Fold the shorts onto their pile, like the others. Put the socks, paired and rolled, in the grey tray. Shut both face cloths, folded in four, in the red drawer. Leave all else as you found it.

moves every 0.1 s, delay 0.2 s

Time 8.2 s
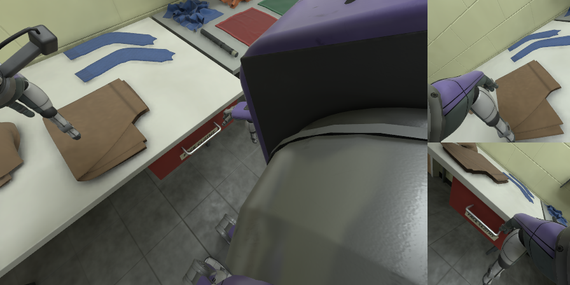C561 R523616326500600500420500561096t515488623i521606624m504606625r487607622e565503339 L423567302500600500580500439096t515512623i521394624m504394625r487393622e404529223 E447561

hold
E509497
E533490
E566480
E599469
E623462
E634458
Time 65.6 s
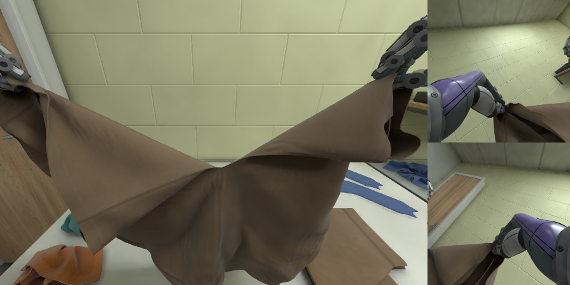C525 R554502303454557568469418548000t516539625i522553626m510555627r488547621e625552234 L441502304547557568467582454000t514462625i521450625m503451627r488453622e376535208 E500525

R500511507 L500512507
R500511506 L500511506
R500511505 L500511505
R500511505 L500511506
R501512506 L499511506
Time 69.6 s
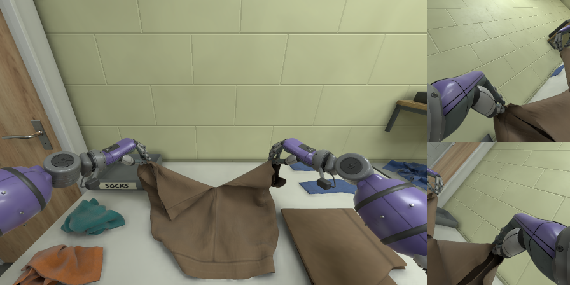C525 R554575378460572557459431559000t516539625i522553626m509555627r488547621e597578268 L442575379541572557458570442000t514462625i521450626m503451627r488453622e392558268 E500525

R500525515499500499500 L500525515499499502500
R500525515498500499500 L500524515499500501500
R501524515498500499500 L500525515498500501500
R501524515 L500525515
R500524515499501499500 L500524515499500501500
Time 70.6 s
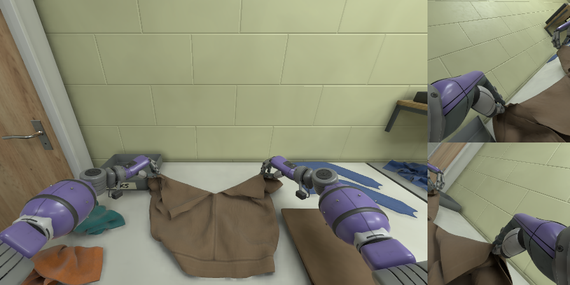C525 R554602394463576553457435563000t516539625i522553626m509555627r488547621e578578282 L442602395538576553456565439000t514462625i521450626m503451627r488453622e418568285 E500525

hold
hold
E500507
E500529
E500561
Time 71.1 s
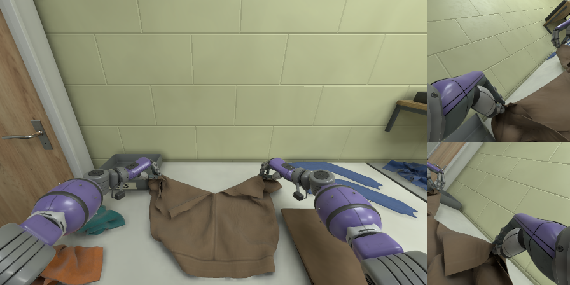C525 R554604396464577553457436563000t516539625i522553626m509555627r488547621e576576284 L442604397537576552455564438000t514462625i521450626m503451627r488453622e422567288 E500525

E500588
E500600
E500590
E500560
hold
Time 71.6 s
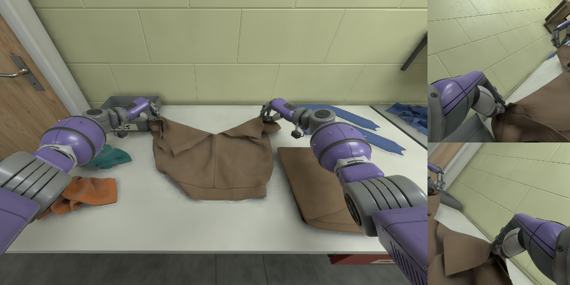C546 R555597399464577553457436563000t516539625i522553626m509555627r488547621e576569287 L442597400537577552455564438000t514462625i521450626m503451627r488453622e422560291 E500546

hold
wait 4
Ri497475487 Lt507458477
Rt503530485i498484493m495491495r499506502 Lt505469485i498515493m501506495r499494501
Rt500503496i500505499m495507498r499515502 Lt502497497i500493499m501489498r499483501
Rt499480499i499521499m497518499r500526502 Lt501520500i499477501m500476500r500474500
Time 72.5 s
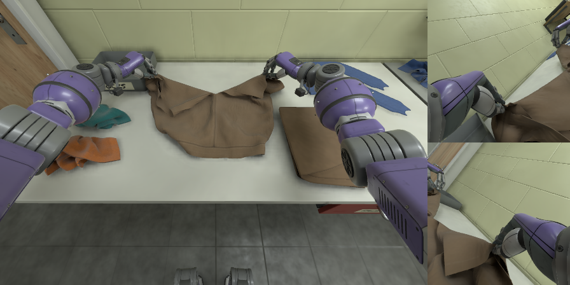C555 R555594401464577553457436563000t516539625i522553626m509555627r488547621e576566289 L442594402537577552455564438000t514462625i521450626m503451627r488453622e422557293 E500555

Rt500475500i498522500m499522499r500524499 Lt501526501i499474500m501479500r500475499
Rt500475501i498521500m499518500r501516498 Lt501525501i499477499m501483500r501485499
Rt500489500i499509500m499508500r501508498 Lt500510500i500490499m501491499r501493499
Rt500498500 Lt500501500i500498500m500496500
Rr500501500 Lr500499500
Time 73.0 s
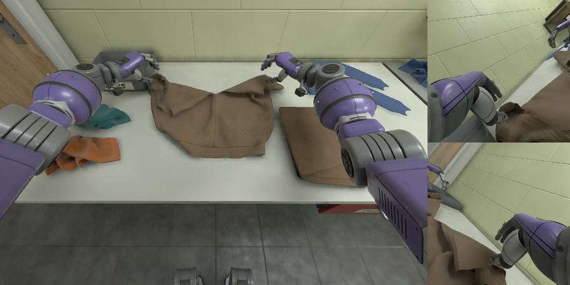C555 R555594401464577553457436563043t515518624i522575626m504576625r487575622e576566289 L442594402537577552455564438043t515483625i521424626m504427626r487424622e422557293 E500555

Ri500499500m500499500 Li500501500
hold
hold
R503492497498498499500 L498491497498499501500
R505483493496497497500 L497482494496497502500e468493485
R506478491496497496500 L497478491495497503500
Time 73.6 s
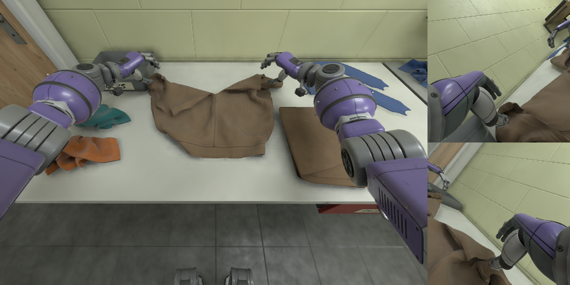C555 R555594400464577553456436563047t515516624i521578626m504578625r487578621e576566289 L442594402537577552455564438047t515484625i521422625m504422626r488422622e422557293 E500555

R506479491495497497500 L498479490495497503500
R507480492495497497500 L497479492495497503500
R506479493495497496500 L497479492495497503500
R506479492495497496500 L497479492495497503500
R506480492496497497500 L497480492496498503500
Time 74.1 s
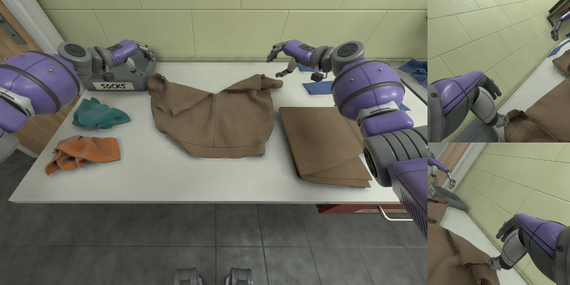C555 R558583396466583544449445566047t515516624i521578626m504578625r487578621e584563287 L440583397529583547455555430047t515484625i521422625m504422626r488422622e406550287 E500555

R504488495e509490500 L497487495497499501500
Re505495500
R500500500499500500500
hold
hold
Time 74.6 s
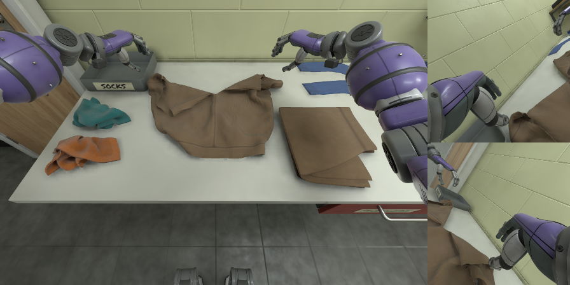C555 R560577393468586539445450567047t515516624i521578626m504578625r487578621e589557287 L439577395526587543456550426047t515484625i521422625m504422626r488422622e401541285 E500555

R496501484498495496500 L510500485497499502500
R492502468496490493500 L520501471493497504500e482465488
R491502461495489492500 L522501464492497504500e484455488
R490503461494489492500 L522503463492497503500e490459491
R489504461494488491500 L522506463491497503500
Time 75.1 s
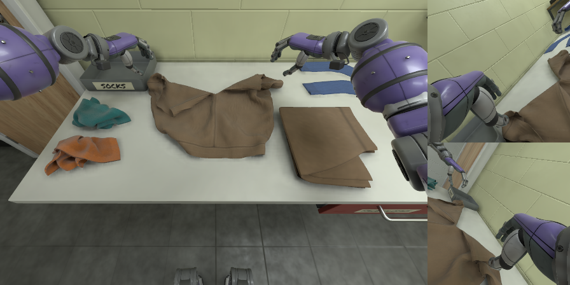C555 R558577384471590532436457564047t515516624i521578626m504578625r487578621e592558284 L444577387521590539456544422047t515484625i521422625m504422626r487422622e397534283 E500555

R489503462494488491500 L522505464491497503500
R489503460494488492500 L523504463491497504500
R490503460494488492500 L523502464491497504500
R490503460494488492500 L523502465492497504500e498494497
R489503461494488491500 L522502465492497504500
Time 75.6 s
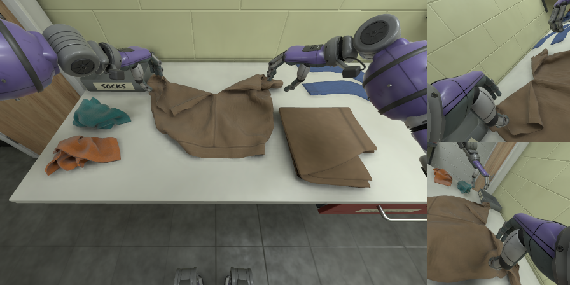C555 R553579363481596518419474552047t515516624i521578626m504578625r487578621e601559277 L455579367513596526458529414047t515484625i521422625m504422626r487422622e392524278 E500555

R489503462494488492500 L521503466492497503500
R489504462493488492500 L522504465491497503500
R490502462494489492500 L523503465491498504500
R490505463494488492500 L523502466492498504500e509493510
R488516468496486495500 L522502466492497504500e510492511
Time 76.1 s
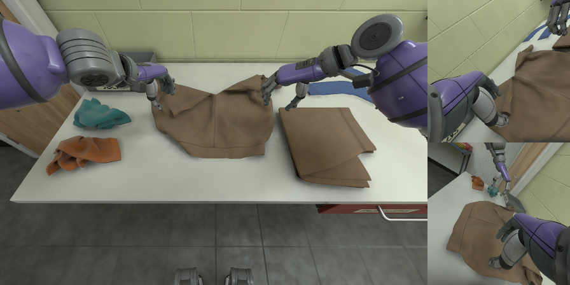C555 R547582342494600504406493534047t515516624i521578626m504578625r487578621e606557272 L467581347506599512462513409047t515484625i521422625m504422626r487422622e392522278 E500555

R487528474498484498500e500509495 L522505466492497503500e512494512
R486534476500482500500 L521511473495497502500
R487532479500483501500 L519519481498497501500
R492521487500490501500 L518524485499496500500
L517524486500496500500
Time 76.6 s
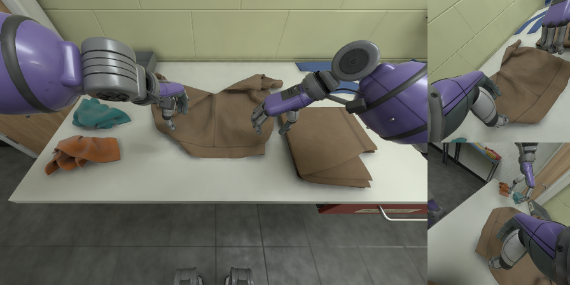C555 R541593326500600500400500507047t515516624i521578626m504578625r487578621e606560269 L478584330500600501466501406047t515484625i521422625m504422626r487422622e398519283 E500555

R500500500 L517523485500497500500
L516522486500497500500
L510513492
L504505497
hold
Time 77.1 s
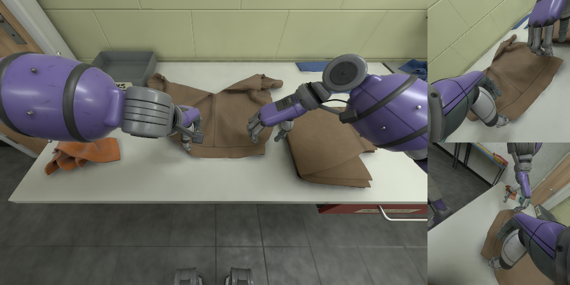C555 R540596323500600500400500501047t515516624i521578626m504578625r487578621e606562268 L486596322500600500473500404047t515484625i521422625m504422626r488422622e406527291 E500555

hold
R499509499 L500508498e502502501
R499517498 L501517495e504508502
R499521497 L502521493e504513502
R499520498 L502520494e503514501
R500516499 L501516496e503510501
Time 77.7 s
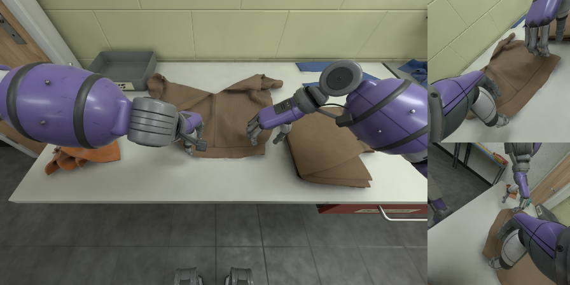C555 R539600323500600500400500501047t515516624i521578626m504578625r487578621e606563267 L487600321500600500473500404047t515484625i521422625m504422626r487422622e408530292 E500555

R500513500 L500512499
R500512500 L500511500
R500510499 L500510500
R500506499 L500506500
hold
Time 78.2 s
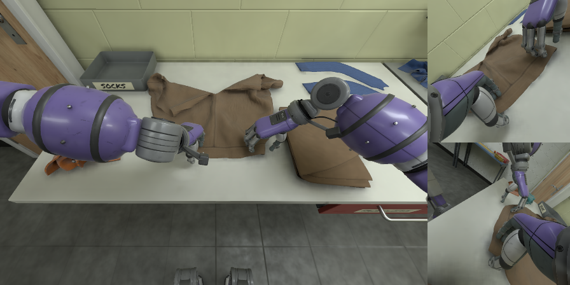C555 R539608323500600500400500501047t515516624i521578626m504578625r487578621e605566265 L488608320500600500473500404047t515484625i521422625m504422626r487422622e409535292 E500555

hold
Rt500503500i500497500m500497500r500497500 Lt500496499i500503500m500504499r500503500
Rt500505500i500495500m500495500r500495500 Lt500494499i500505500m500506499r500505500
Rt500505500i500495500m500495500r500495500 Li500505500r500505500
Rt500504500i500494500m500495500r500495500 Lt500496500i500505500m500505500r500505500
Rt500504500i500494500m500495500r500495500 Lt500497500i500505500m500504500r500505500
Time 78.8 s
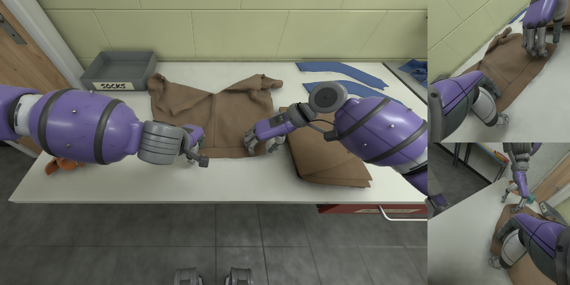C555 R539610322500600500400500501042t515518624i521575626m504575625r487576621e605567265 L488610320500600500473500404041t515481624i521425625m504426625r487424622e409536292 E500555

Rt500504500i500494500m500495500r500495500 Lt500497500i500505500m500504500r500506500
Rt500504500i500494500m500495500r500495500 Lt500497500i500505500m500504500r500506500
Rt500505500i500494500m500495500r500495500 Lt500497500i500505500m500504500r500506500
Rt500505500i500494500m500495500r500495500 Lt500497500i500505500m500504500r500506500
Rt500505500i500494500m500495500r500495500 Lt500496500i500505500m500504500r500506500
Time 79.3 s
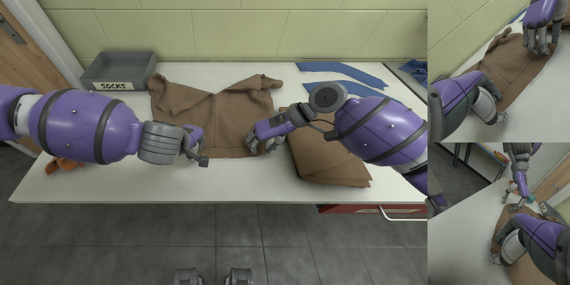C555 R539610322500600500400500501028t515524625i521566626m504568625r487568621e605567265 L488610320500600500473500404029t515476624i521432625m504432625r487432622e409536292 E500555

Rt500505500i500494500m500495500r500495500 Lt500496500i500505500m500504500r500506500
Rt500505500i500494500m500495500r500495500 Lt500496500i500505500m500504500r500506500
Rt500505500i500493500m500495500r500495500 Lt500496500i500505500m500504500r500506500
Rt500505500i500493500m500495500r500495500 Lt500496500i500505500m500504500r500506499
Rt499506500i500493499m500494500r500495500 Lt500496500i500506500m500504500r500506499
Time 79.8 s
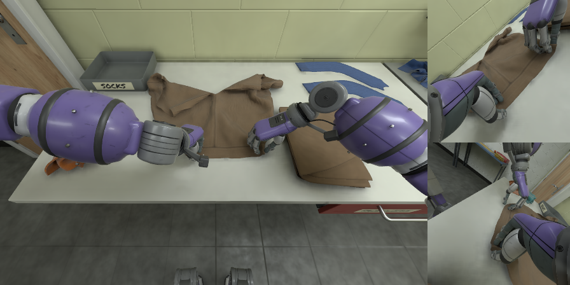C555 R539610322500600500400500501013t515531625i521557626m504560626r487560622e605567265 L488610320500600500473500404017t515471624i521440625m504439625r487441622e409536292 E500555

Rt499506500i500493498m500494500r500495500 Lt500496500i500506500m500504500r500506500
Rt500507499m500494499r500495500 Lt500496500i500506499m500505500r500505500
Rt500507499m500493499r500495500 Lt500496500i500506499m500505500r500505500
Rt500506498i500497499m500497499r500495500 Lt500496500i500505499m500505500
Rt502521493i499489496m501494497r500496500 Lt500495500m500505500
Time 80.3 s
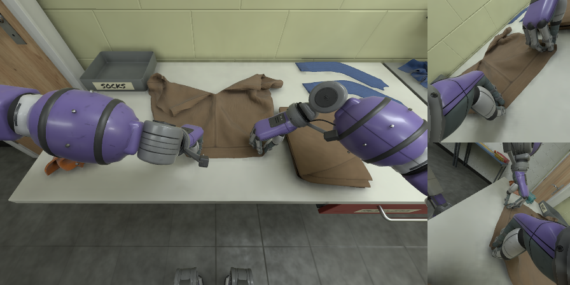C555 R539610322500600500400500501003t515535626i521551626m504553626r487552622e605567265 L488610320500600500473500404003t515465624i521449626m504445625r487450622e409536292 E500555

Rt504536484i497480491m501490494 Lt500495500m500505500
Rt506545475i496474486m501487492 Lt500494500m500504500
Lt500493500
Lt500492499
Li500502500
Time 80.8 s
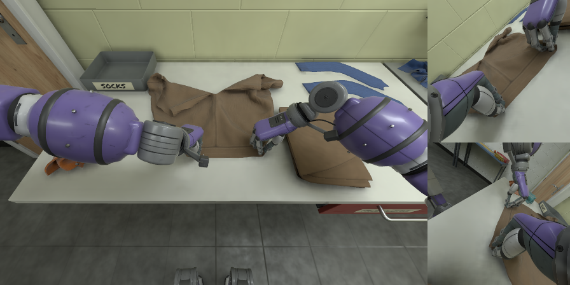C555 R539610322500600500400500501000t515536625i522551626m504552626r487547622e605567265 L488610320500600500473500404000t515461625i521451625m504452625r487453622e409536292 E500555

Rm501486492 Lt501486495i499508497m501504498
Rt506543476 Lt503474488i498516493m501508496
Lt505462478i497523488m501512493
Lt506460476i497524487m501512493
Lm501512493
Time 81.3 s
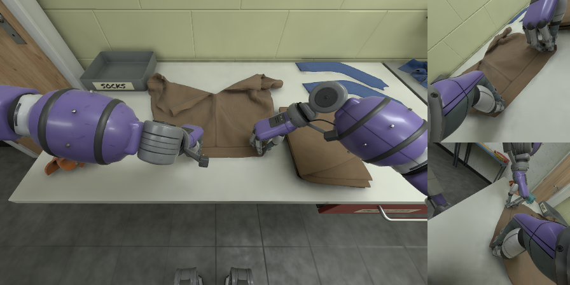C555 R539610322500600500400500501000t515537625i522552626m504553626r487547622e605567265 L488610320500600500473500404000t514457625i521451625m504453625r487453622e409536292 E500555

Li497525487
hold
hold
Lt507464478
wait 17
R500501500 L500501500
R500502501 L500502500
hold
R500501500
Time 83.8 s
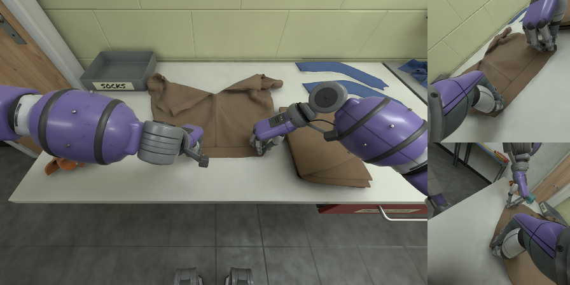C555 R539610322500600500400500501000t515537625i522552626m504553626r487547622e605567265 L488610320500600500473500404000t514454624i522451625m504453625r487453622e409537292 E500555

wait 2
R500495500 L500494500
R500488500 L500488500
R500485500 L500485500
R500484500 L500484500
R500483500 L500480501
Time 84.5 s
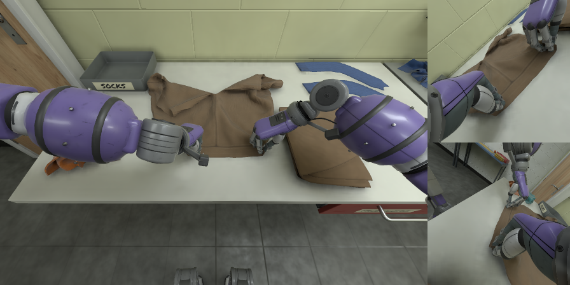C555 R539608322500600500400500501000t515537625i522552626m504552626r487547622e605566265 L488608320500600500473500404000t514454624i522451625m504453625r487453622e409535292 E500555

R499482501 L501475501e498483500
R499481501 L501472502t501503501i500499500m499496500r500496500e498479500
R499481501 L500472502t500504500i500498500e498480499
R499482501 L500473502i500499500m499496500e497483498
R499482501 L501472502t500495497i500504498m500500499e498484498
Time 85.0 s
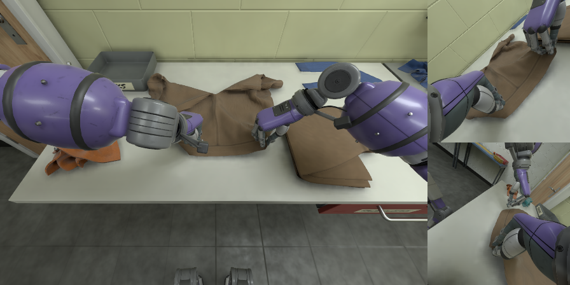C555 R539599323500600500400500501000t515537625i522552626m504553626r487547622e606563267 L488596320500600500473500404000t514455624i522449626m504453626r487453622e408528292 E500555

R498481501 L501473502t500496499i500503499m500501500e498483498
R498481501 L501472502m500501500e500482498
R499481501 L501472502
R499483501 L500474502
R500489500 L500484502
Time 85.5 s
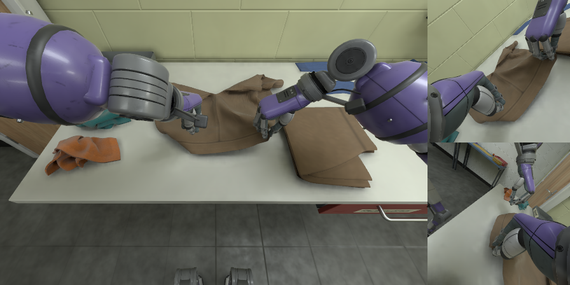C555 R538589323500600500400500501000t515537625i522552626m504553626r487547622e605560270 L488581321500600500473500404000t514457624i522448626m503450626r487449622e407519291 E500555

R500496500 L500494501
hold
R500500500 Lt501497499
hold
hold
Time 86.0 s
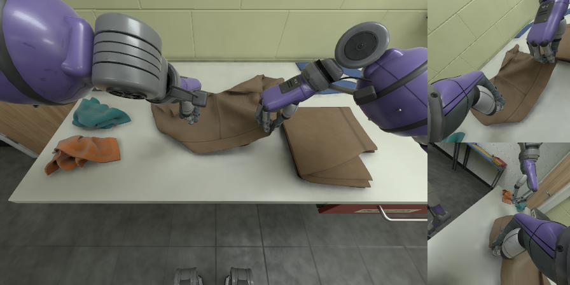C555 R538584323500600500400500501000t515537625i522552626m504553626r487547622e605558272 L488574322500600500472500404000t514457624i522448626m503450626r487449622e406515290 E500555

hold
hold
hold
hold
hold
Li499503499
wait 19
Li500502499
hold
Lm501502499
R499497500 L497500500i500502500m500501500r500499500
R493484503500501502500 L486500501500503500500t500506500i500494501m500493500r500492501
R488471505500503505500 L474500502500506500500t500520501i501481502m499480502r500483501
R485465505500504506500 L468500502500507500500t500528501i500475500m500479500r500479500
R485464505501504506500e496497507 L468500502500507500500t500522500i499480499m501480499r501486499e471502470
R485465506501504506500e494489512 L469500502500507500500i499488498r500490499
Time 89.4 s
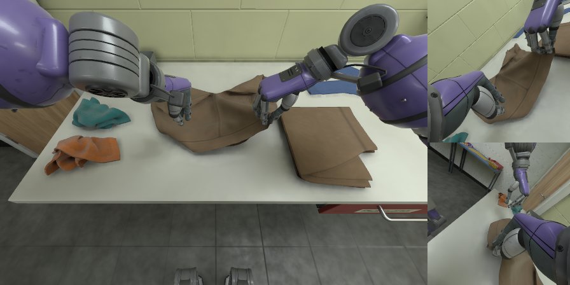C555 R534576325495600500400495504000t515537625i522552626m504553626r487547622e604557274 L481574322500600500467500406015t514468624i523438628m503437627r487438623e400516285 E500555

R485465506500504506500 L469500503500507500500r500493500
R486466506500504505500 L469501503499507500500t501501500i499499499
R486465506501504506500 L468500503499507500500r500497500
R486464506501504506500 L468499502500506500500
R486465505501504506500 L469500502500506500500
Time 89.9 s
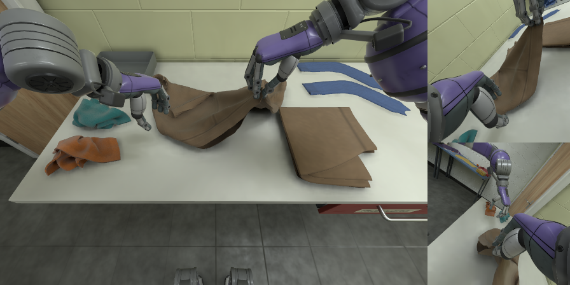C555 R526557328485599502402485511000t515537625i522552626m503553626r487547622e600552281 L464574324500600500455500411048t514485624i521422626m504422625r487423622e387518269 E500555

R485465505501504506500 L468500503500507500500
R484466505501504506500 L468500503500508500500
R483468504501503506500 L469500502500507500500
R482470503501503506500 L469500502500507500500
R481471503501503506500 L469500502500507501500
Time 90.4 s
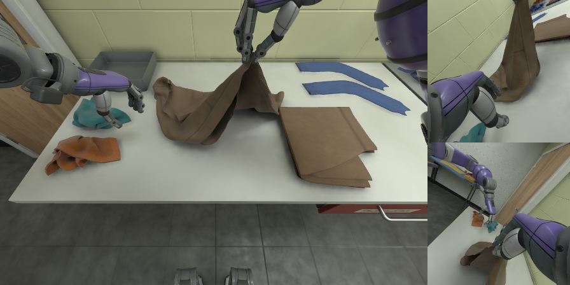C555 R517539331474597505405474518000t515537625i522552626m503553626r487547622e595546288 L447574325500600500444500417048t515485624i521422626m504422625r488422622e379522255 E500555

R481471503502503506500 L469500503500507501500
R481471503502503506500 L468500503500507500500
R481471502502503506500 L468500502500507500500
R481471502501503506500 L469500502500507500500
R482473502501503505500e491485507 L472500502500506501500
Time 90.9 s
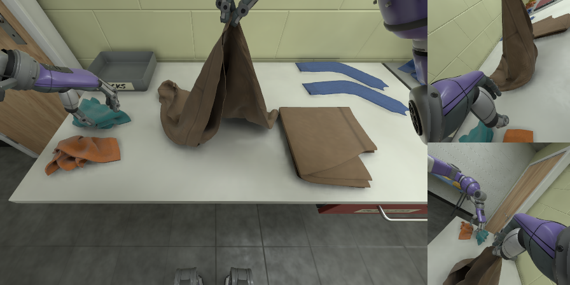C555 R507523333465593509410463522000t515537625i522552626m503553626r487547622e588540294 L430574327500600500434500425048t515485624i521422626m504422625r488422622e376525246 E500555

R489484502501502503500e495490504 L483500501500504501500
hold
hold
hold
hold
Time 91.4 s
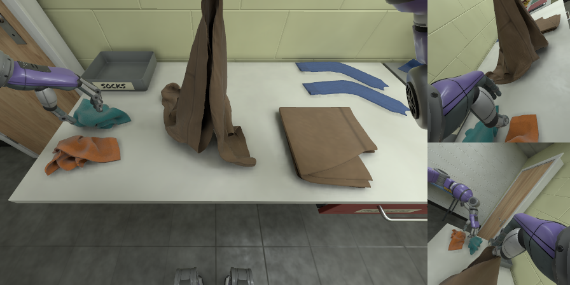C555 R501514334460591511413458525000t515537625i522552626m503553626r487547622e584534297 L421574327500600500428500430048t515485624i521422626m504422625r488422622e376525243 E500555

hold
hold
hold
hold
hold
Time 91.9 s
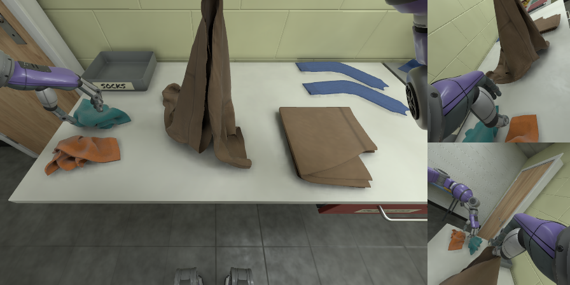C555 R501514334459591511413458525000t515537625i522552626m503553626r487547622e584535297 L421574327500600500428500430048t515485624i521422626m504422625r488422622e376525243 E500555

hold
hold
hold
hold
hold
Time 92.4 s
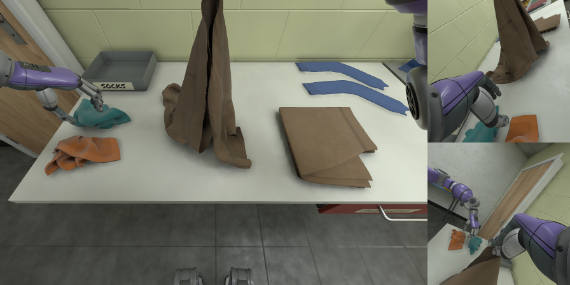C555 R501514334459591511413458525000t515537625i522552626m503553626r487547622e584535297 L421574327500600500428500430048t515485624i521422626m504422625r488422622e376525244 E500555

R487498501 L490498503500492500500
R474497502 L480496506500485500500
R468497503 L476495507501482500500
R467497503 L476495507501481500500
R469497503 L477495507500482500500
R469497503 L477495507500482500500
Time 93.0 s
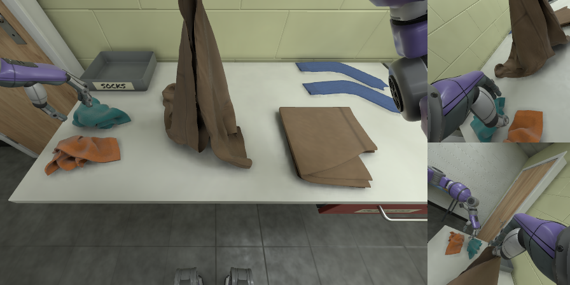C555 R490513335460591511413458525000t515537625i522552626m503552626r487547622e578533300 L413572330500600500445500417048t515485624i521422626m504422625r488422622e376526241 E500555

R468497504 L477495506500481500500
R468497503 L477495506500481500500
R468496503 L477495507500482500500
R469497503 L477495507500482500500
R469497503 L477495507500482501500
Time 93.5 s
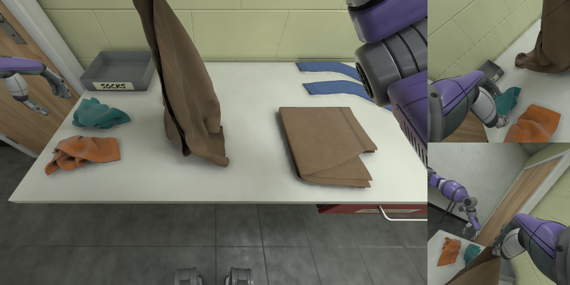C555 R473512337460591511413458525000t515537625i522552626m503552626r487547622e565529304 L401570334500600500476500403048t515485624i521422626m504422625r488422622e375526239 E500555

R469497503 L477495506500482501500
R469497503 L476495506500481500500
R472499503 L478495506501482500500
R489509500500499500500e496501500 L487497505500487501500
R507519496500498499500 L497500503500491501500
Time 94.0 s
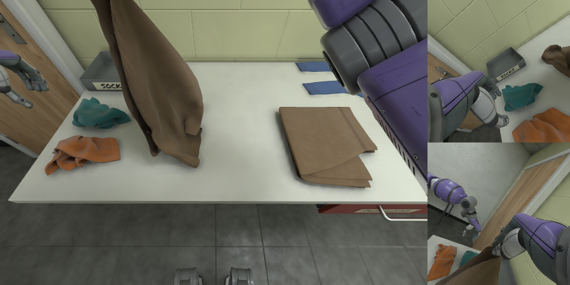C555 R456511339460591511413458525000t515537625i522552626m503552626r487547622e551524305 L388567337501600500510500401048t515485624i521422626m504422625r488422622e375525240 E500555

R519524495500498498500 L502501502500493500500
R519525494500498498500 L502501502500493500500
R517525494499497498500 L501500502500493500500
R517525494499497497500 L501501502500493500500
R522523493499497496500 L501501502500493500500
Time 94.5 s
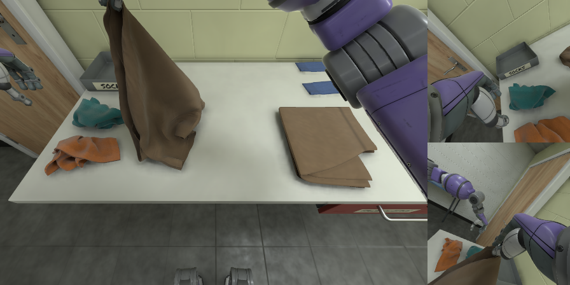C555 R461522337462592510411460522000t515537625i522552626m503552626r487547622e555530305 L386567339500600500527500404048t515485624i521422626m504422625r488422622e375525242 E500555

R527521492499497496500e511507499 L501501502500493501500e501495504
R528520492499497496500e523512494 L502501501500493500500
R529521492499497496500 L501500502500493500500
R529521492499497495500 L501501501500493500500
R529520492499496495500 L501500502500493500500
